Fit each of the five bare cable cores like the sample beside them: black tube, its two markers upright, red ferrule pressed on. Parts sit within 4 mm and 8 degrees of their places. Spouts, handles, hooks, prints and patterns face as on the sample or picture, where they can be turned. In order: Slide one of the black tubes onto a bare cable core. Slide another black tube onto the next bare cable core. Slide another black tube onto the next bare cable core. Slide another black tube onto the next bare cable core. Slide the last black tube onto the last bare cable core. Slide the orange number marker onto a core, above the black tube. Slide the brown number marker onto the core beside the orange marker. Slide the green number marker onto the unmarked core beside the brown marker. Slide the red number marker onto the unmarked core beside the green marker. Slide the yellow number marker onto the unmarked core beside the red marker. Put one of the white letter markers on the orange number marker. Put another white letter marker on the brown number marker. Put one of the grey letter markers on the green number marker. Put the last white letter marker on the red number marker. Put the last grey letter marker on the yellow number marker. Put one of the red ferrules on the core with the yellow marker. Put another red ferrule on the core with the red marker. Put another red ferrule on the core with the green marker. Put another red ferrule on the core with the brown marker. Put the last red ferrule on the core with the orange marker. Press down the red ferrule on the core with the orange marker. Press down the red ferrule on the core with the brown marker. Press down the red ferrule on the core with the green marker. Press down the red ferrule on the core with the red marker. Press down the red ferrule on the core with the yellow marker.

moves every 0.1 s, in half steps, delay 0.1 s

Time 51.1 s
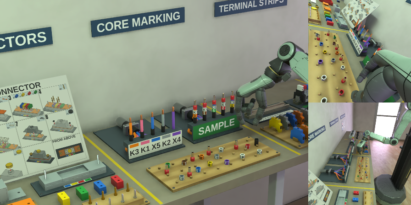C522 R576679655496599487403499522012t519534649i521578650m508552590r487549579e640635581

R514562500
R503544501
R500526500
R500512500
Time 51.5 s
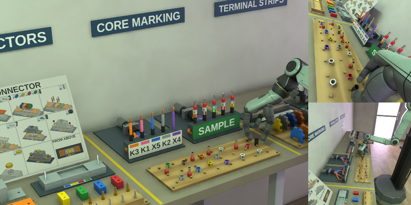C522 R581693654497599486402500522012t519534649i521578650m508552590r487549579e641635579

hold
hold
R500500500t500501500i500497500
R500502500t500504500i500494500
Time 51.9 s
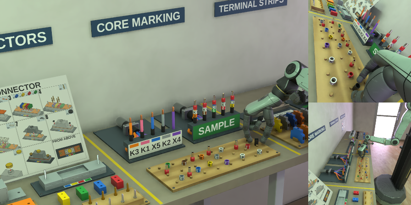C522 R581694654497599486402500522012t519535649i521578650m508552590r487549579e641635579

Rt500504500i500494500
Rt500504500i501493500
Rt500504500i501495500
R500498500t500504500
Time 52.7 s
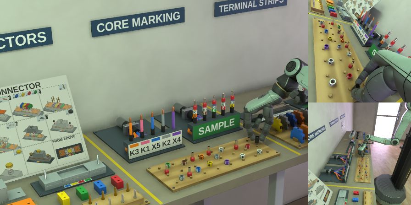C522 R581691654497599487402500522002t520539649i522568650m508552589r487549579e641635579

R478420502m500500496
R460410504t501511497i501490497m500500496r500500497
R440414507m500500496r500500497
R425424509m500500496r500500497
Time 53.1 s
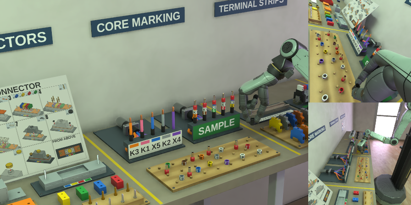C522 R574673655497599487403500522001t520540648i522568650m508552584r487549575e639635582

R411438509m500500496r500501497
R404450509m500500496r500501497
R399462509
R396470511m500501497r500501497
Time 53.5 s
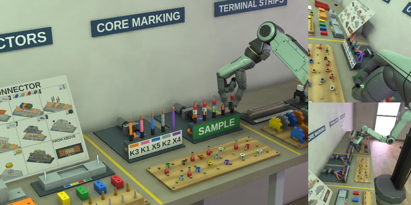C522 R555660657498599486402501522001t520540649i522568650m508552579r487550571e630632592

R394478512
R393486513
R392494512m500501499r499502499
R395500510
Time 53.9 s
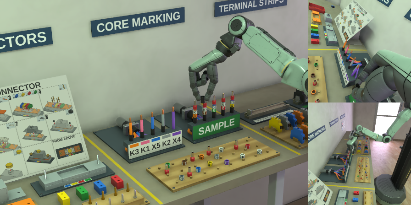C522 R531656660498599486402501522001t520540649i522568650m508553577r487550568e617625601

R408508508
R425512509
R449510506
R472508504
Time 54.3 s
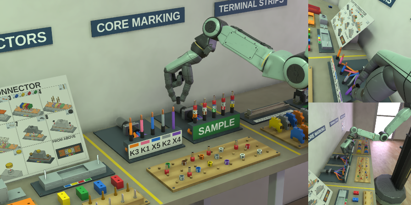C522 R512657661498599486402501522002t520540649i522568650m508554576r486552568e604617607

R489506502
hold
R501502502
hold
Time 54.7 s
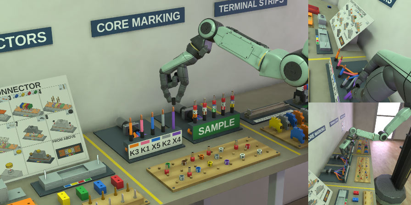C522 R509658662497599486402500522002t520540649i522568650m508554576r486552568e602616608

hold
R498508501
R497518502
R498532501
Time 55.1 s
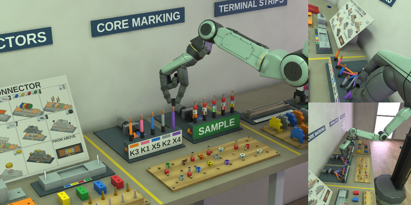C522 R509659662497599486402500522002t520540649i522568650m508554576r486552568e602616608

R500544500
R500556500
R500560500
R500558500
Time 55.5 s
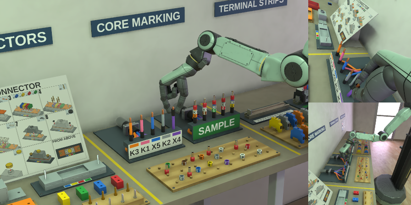C522 R509670662497599486402500522002t520540649i522568650m508554576r486552568e602616608

R500552500
R500538500
R500522500
R500510500
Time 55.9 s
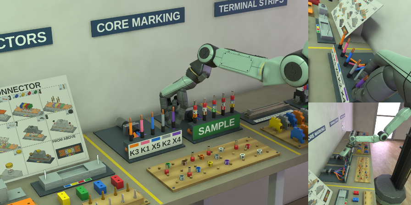C522 R509680662497599486402500522002t520540649i522567650m508554576r486552568e602616608

hold
hold
hold
Rt500505499i501495499
R500502500t500499500i500499500
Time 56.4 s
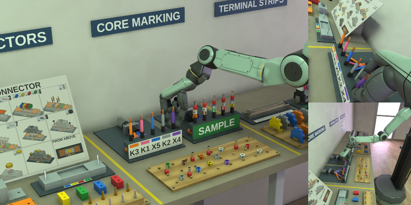C522 R509681662497599486402500522002t520540649i522568651m508554576r486552568e602616608

Ri500501500
R500498500
R500490500t500499500i500501500
R500480500i500501500
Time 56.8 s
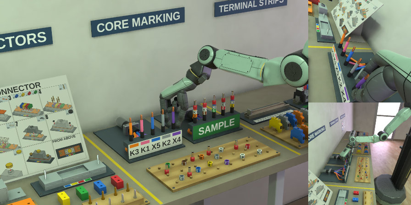C522 R509680662497599486402500522004t519538649i522569651m508554576r486552568e602616608

R502460499t500495500i499505500m500500501r500500501
R502442499t500493500i498510499m500501504r500498505
R500430500t500495500i499508499m500500506r500499506
R502430499t500499500m500499509r500499506
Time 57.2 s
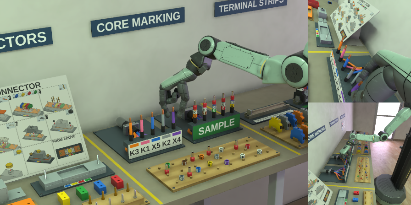C522 R509670662497599487403500522013t519533649i521575650m508554579r486551571e603617607

R511446484r501499506
R525472465500500500500t500502500m500500503r501498505
R540500444502500499500m500500503r501498504
R551520430503500498500
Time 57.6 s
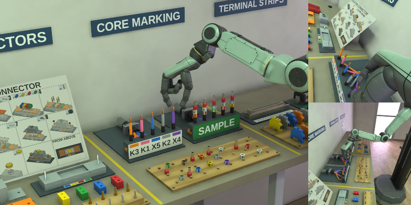C522 R513661657496599488403499523013t519533649i521578650m508553586r487549578e605619605

R553538426506500498500m500499504
R553552426506500498500r500500501
R550564433505500497500
R544572439503498498500
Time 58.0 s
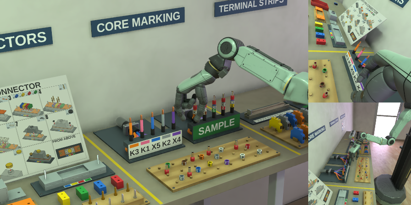C522 R524670641497600492403499523012t519534649i521578650m508552590r487548579e618629590

R535580450503498498500
R525584465503500498500
R513578480
R506566491503500501500
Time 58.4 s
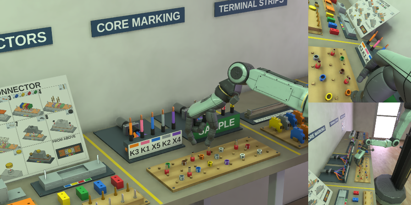C522 R531687632499600495403500522012t519534649i521578650m508552590r487549580e629634579

R502544499
R500526500500500500500
R500510500
R500502500
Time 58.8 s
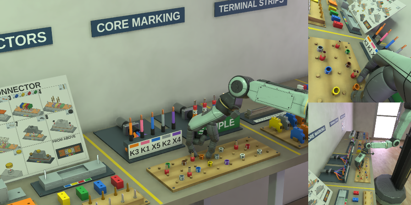C522 R532696631499600496403500522012t519534649i521578650m508552590r487549580e630634578

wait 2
R500502500t500504500i500498500
Rt500505500i500494500
Rt500506500i501491501
Rt500506499i500496500
Rt500505500i501495500
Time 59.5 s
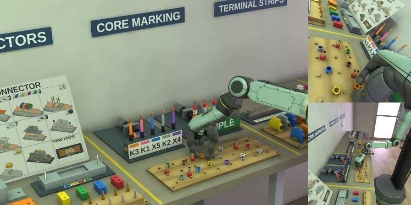C522 R532696631499600496403500522006t519537649i521574650m508552590r487549580e630634578

Rt500505500
R503492501t500501499i500496499
R502480499t501506498i502491497m500500497r500500498
R497456499t501512496i502485495m500499496r500500496
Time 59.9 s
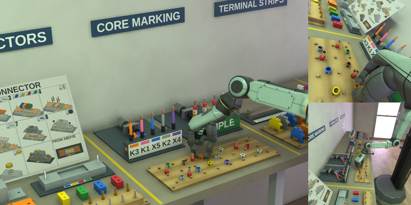C522 R532695631499600496403500522002t519541649i521571651m508552590r487549580e630634578

R494434502500498500500t501515495i502486495
R482414505500494500500t501516495i502486495m500500496r500500496
R464406506500490500500t502516495m500500496r500500497
R443410507499490498500m500500496r500500497
